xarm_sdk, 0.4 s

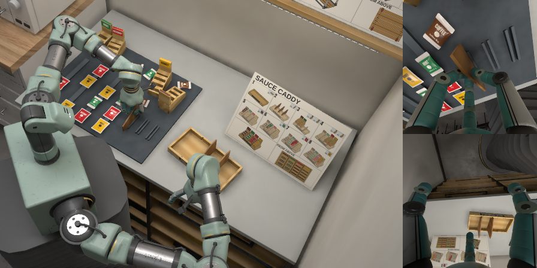R 402 -206 238, 0 0 -100, 0 100 0, 142, tips 0 -82 147, 71 41 147, -71 41 147. L 375 325 70, -1 0 -100, 56 -83 0, 0, tips 0 11 146, 5 -4 145, -5 -4 146. Base. Camera 60 -706 1575, 29 46 -84, 90 -42 9
right.set_servo_cartesian([402.2, -206.4, 238.1, 180.0, -0.1, -180.0])
right.set_gripper_position(850)
right.move_thumb(0.0, -81.8, 146.7)
right.move_index(70.7, 40.8, 146.7)
right.move_middle(-70.7, 40.8, 146.7)
left.set_servo_cartesian([375.1, 324.8, 70.3, -179.8, 0.4, 34.0])
left.set_gripper_position(0)
left.move_thumb(0.0, 10.6, 146.2)
left.move_index(5.3, -4.4, 145.1)
left.move_middle(-5.0, -4.4, 145.5)
base.move(0.0, 0.0, 0.0)

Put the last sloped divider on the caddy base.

right.set_servo_cartesian([402.1, -206.3, 238.2, 180.0, -0.1, -180.0])
left.set_servo_cartesian([392.7, 304.3, 128.8, -179.6, 0.4, 32.9])
left.set_gripper_position(134)
left.move_thumb(0.0, -12.0, 131.9)
left.move_index(-19.9, 11.5, 124.2)
left.move_middle(20.0, 11.9, 123.5)
base.move(0.0, 0.1, 0.0)
